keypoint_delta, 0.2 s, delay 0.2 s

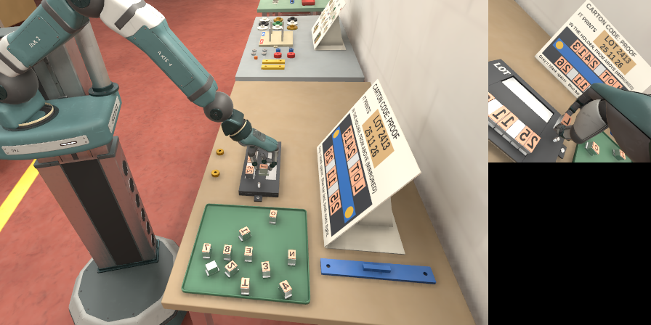R 30 587 694, 0 100 1, 100 0 -9, 11, tips 15 28 124, 15 64 125, 6 44 71. Base. Camera 671, -3 63 77, 100 5 0

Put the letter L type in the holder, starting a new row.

R522526525512500501490500504t500503499i500497499m500500500 B500500500
